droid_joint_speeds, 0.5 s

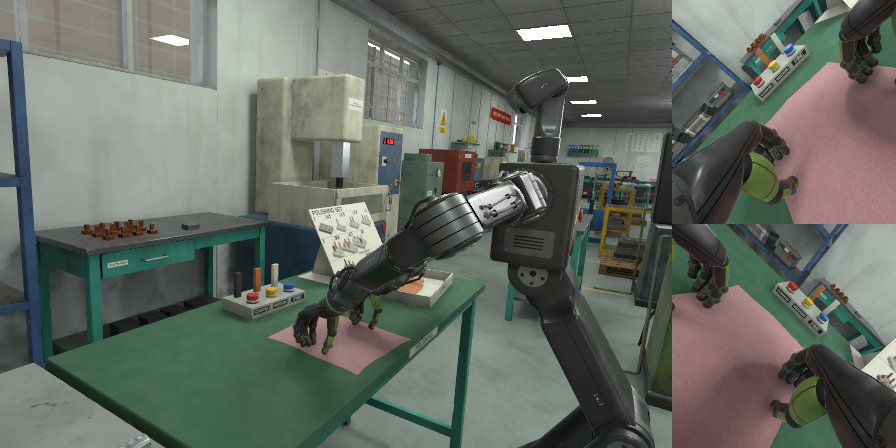R joints 62 -14 -100 79 -158 87 -83, 401 193 17, 7 0 -100, 99 8 7, 32, tips 14 24 124, 21 70 125, 4 71 125, -12 71 122, -28 73 109. L joints 61 83 -98 109 39 -20 44, 420 385 17, 9 0 -100, -96 26 -8, 32, tips 15 -23 124, 21 -70 125, 4 -70 125, -13 -71 122, -28 -72 109. Torso joints 459. Base. Camera -117 1206 472, 52 -84 -16, -85 -53 5

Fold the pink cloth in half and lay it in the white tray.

[0.04, 0.02, 0.03, -0.10, 0.04, -0.10, -0.07, 0.74, 0.002, 0.003, -0.001, 0.000, 0.000, 0.000, 0.000, 0.000, 0.000, 0.000, 0.000, 0.000, 0.000, 0.000, 0.000, 0.06, -0.11, 0.00, -0.12, 0.18, -0.03, -0.15, 0.73, 0.001, -0.004, 0.001, 0.000, 0.000, 0.000, 0.000, 0.000, 0.000, 0.000, 0.000, 0.000, 0.000, 0.000, 0.000, 0.000, 0.000, 0.000, 0.000]
